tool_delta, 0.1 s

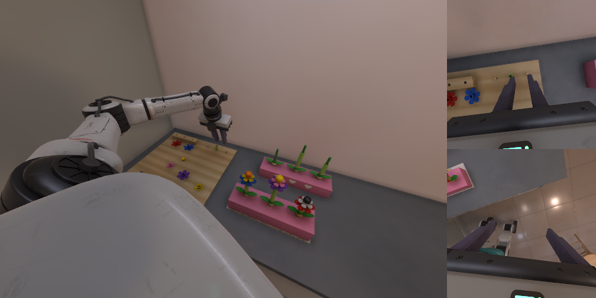R 385 212 -91, 0 100 0, 63 0 -78, 128. L -12 453 612, 15 94 31, 91 -1 -42, 31. Base. Head 51 40. Camera 551, 0 64 77, 100 0 0

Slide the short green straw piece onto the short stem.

R500500500 L497474521501500498500 B500500500
